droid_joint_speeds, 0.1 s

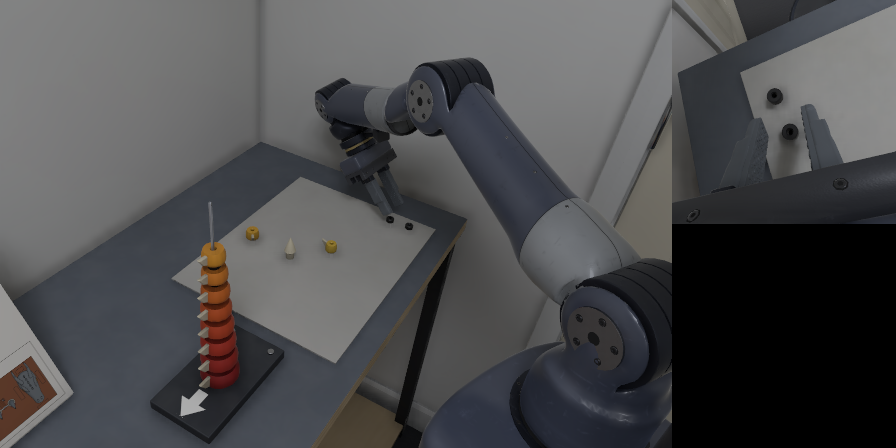R joints 8 80 30 -18 107 -25, 573 -140 42, -63 -21 -75, -31 95 -2, 32. Torso joints 466. Base. Camera -69 516 661, 62 -51 -60, -58 -81 8

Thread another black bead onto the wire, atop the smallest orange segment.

[0.00, 0.12, -0.04, 0.01, -0.08, 0.02, 0.71, 0.000, 0.000, 0.000, 0.00]
